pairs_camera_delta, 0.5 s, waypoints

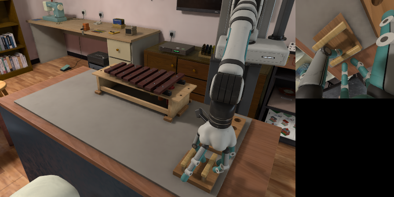R 194 194 650, 0 87 50, 82 29 -49, 33, tips 0 -24 147, 112 -37 129, 15 20 147, -15 20 147, -112 -36 130. Base. Camera 571, 0 -87 -50

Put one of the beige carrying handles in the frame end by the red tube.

position x=+0 y=+5 z=+3 grip=-18 thumb thumb_x=+0 thumb_y=+10 thumb_z=+0 index index_x=+0 index_y=+0 index_z=+0 middle middle_x=-5 middle_y=-7 middle_z=+0 ring ring_x=+6 ring_y=-9 ring_z=+0 little little_x=+0 little_y=+0 little_z=+0 | base forward=+0 left=+0 turn_left=+0.0
